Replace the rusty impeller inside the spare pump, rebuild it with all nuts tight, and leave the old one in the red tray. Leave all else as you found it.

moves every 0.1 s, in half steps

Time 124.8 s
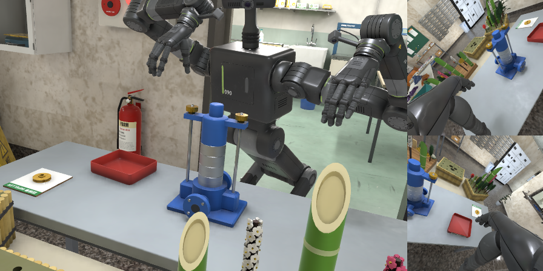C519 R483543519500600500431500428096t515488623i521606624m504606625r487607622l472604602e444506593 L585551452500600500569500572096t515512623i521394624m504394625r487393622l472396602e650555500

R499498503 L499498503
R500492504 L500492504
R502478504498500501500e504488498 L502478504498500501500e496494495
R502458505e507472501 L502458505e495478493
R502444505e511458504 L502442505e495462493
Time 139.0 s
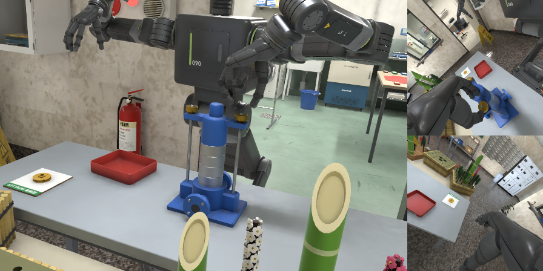C519 R409534559500600500450500413096t515488623i521606624m504606625r487607622l472604602e398521647 L528544443500600500583500444034t515478624i524428625m506428625r490460566l478461559e605511476

L501514497500604500500e414492459
L502514499500604500500
L502516499500602500500
L502516499499598498500e425490479
Re500502500 L500516500499590498500e432458489
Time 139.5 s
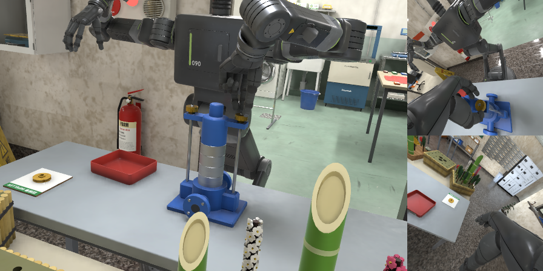C519 R408534559500600500450500413096t515488623i521606624m504606625r487607622l472604602e398521647 L529548443500600500512501401034t515478624i524428625m506428625r490460566l478461560e585510468

L500514500497584499500e439428501
L502514499498582501500e445422509
L504514498500584500500e442436508
L502512499500570500500e458456508
L502510499500550500500e474476505
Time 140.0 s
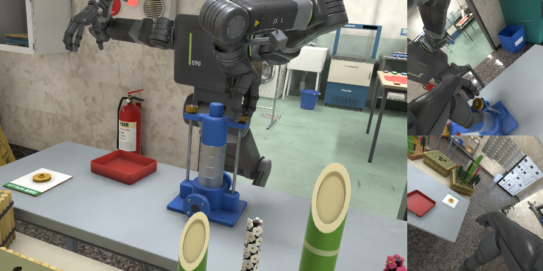C519 R408534559500600500450500413096t515488623i521606624m504606625r487607622l472604602e398521647 L528552443500600500450500413034t515478624i524428625m506428625r490460566l478461560e572495469

L502504499500526500500
hold
L503500501500502500500
hold
hold
L502498499t500495500i500505500m500505500
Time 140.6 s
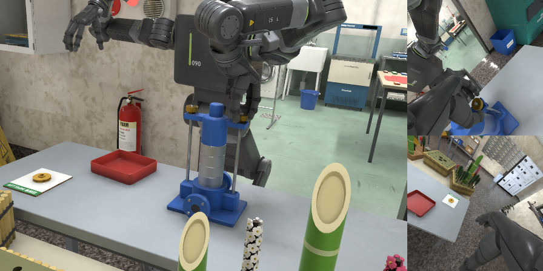C519 R408534559500600500450500413096t515488623i521606624m504606625r487607622l472604602e398521647 L529552443500600500443500418034t515478624i524428625m506428625r490460566l478461560e570493470

Lt500489500i500511500m500511500
L502500499t500489500i500512500m500512500
Lt500494499i500502499m500502499r500500499
Lt502484495i499504498m500503497r500500497l501500498
Lt503473489i498509495m500508494
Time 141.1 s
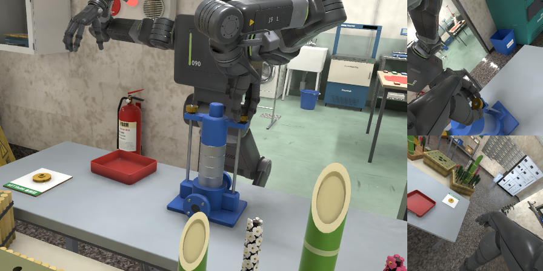C519 R408534559500600500450500413096t515488623i521606624m504606625r487607622l472604602e398521647 L528552443500600500443500418021t515472625i524436625m506435625r490460565l478461559e570493470

L503500501500496500500t503470487i498512495m500511494r500500497l501499497
L503498501500486500500t503470488i498516495m500514495r500500497l501500497
L503498503500470500500r500500497
L503498503500448500500r500500497l500500498
L503498503500424500500t505470488r500500497l500500498e531504501
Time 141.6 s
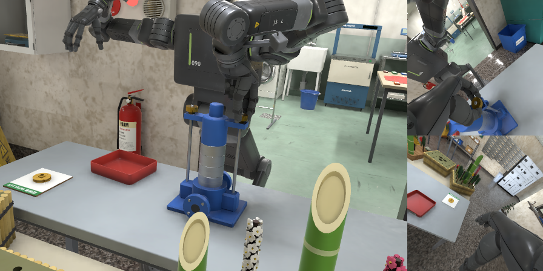C519 R408534559500600500450500413096t515488623i521606624m504606625r487607622l472604602e398521647 L528553443500600500455500411018t514470624i525437625m507436624r490460561l479461555e572495469

L503500501500404500500
L502498504500390500500i497514495r500499497l500499498e578524507
L502498504501384502500
L502500504501384502500e608540522
L501498502501384502500t506469487r499499499l500499498
